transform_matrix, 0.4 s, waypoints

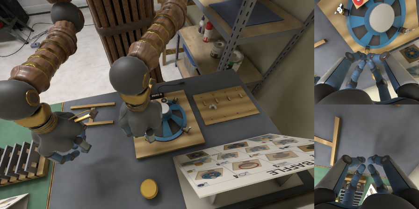R 585 -382 103, 1 -1 -100, 76 -65 2, 17, tips 0 -18 179, 18 0 179, 0 18 179, -18 0 179. L 626 -142 111, 0 2 -100, -8 100 2, 9, tips 0 14 179, 14 0 179, 0 -15 178, -15 0 178. Base. Camera 860 -173 621, -53 18 -83, 39 92 -4
right matrix: 0.651 0.759 0.012 0.585 0.759 -0.651 -0.011 -0.382 0.000 0.016 -1.000 0.103; gripper: 0.017; thumb: 0.000 -0.018 0.179; index: 0.018 0.000 0.179; middle: 0.000 0.018 0.179; ring: -0.018 0.000 0.179
left matrix: -0.997 -0.079 -0.003 0.626 -0.079 0.997 0.019 -0.142 0.001 0.019 -1.000 0.111; gripper: 0.009; thumb: 0.000 0.014 0.179; index: 0.014 0.000 0.179; middle: 0.000 -0.015 0.178; ring: -0.015 0.000 0.178
base: 0.000 0.000 0.000

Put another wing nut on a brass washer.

right matrix: 0.651 0.759 0.012 0.585 0.759 -0.651 -0.011 -0.381 -0.001 0.016 -1.000 0.103; middle: 0.000 0.019 0.179
left matrix: -0.997 -0.080 0.004 0.627 -0.080 0.997 0.006 -0.141 -0.005 0.006 -1.000 0.098; gripper: 0.000; thumb: 0.000 0.010 0.176; index: 0.008 -0.001 0.175; middle: 0.000 -0.009 0.175; ring: -0.010 0.000 0.175
